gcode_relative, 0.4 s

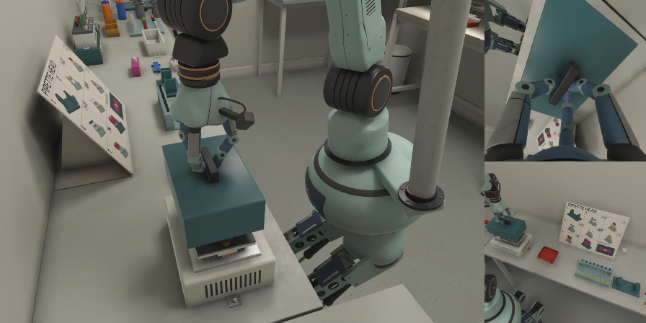R 333 220 227, 1 -1 -100, 99 15 1, 8, tips 0 -17 147, 6 8 143, -5 8 143. Base. Camera 351 721 587, -13 -80 -59, -99 16 0

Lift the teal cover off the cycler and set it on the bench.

G91 G1 X72.8 Y32.0 Z10.0 A0.1 B-0.1 C-0.5 S34.7
M100 (thumb) 0.0 1.4 -1.0
